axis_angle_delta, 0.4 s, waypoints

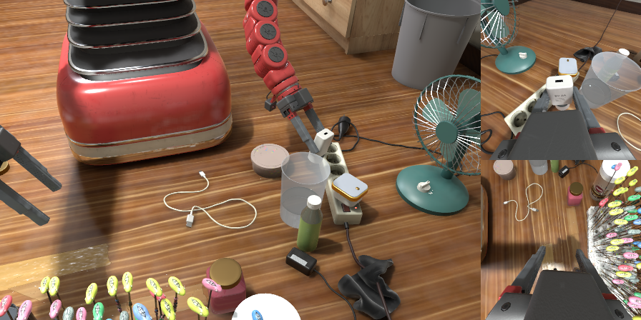R 591 -187 246, 6 43 -90, 98 -20 -2, 62. L 436 376 125, 71 33 -63, 51 -85 12, 43. Camera 1100 -4 713, -73 20 -65, 26 96 0

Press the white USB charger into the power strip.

right position: 0.0 0.0 0.0
left position: 1.0 4.8 -0.8; rotation: 0.86 -0.36 -0.36 11.6; gripper: 3.3
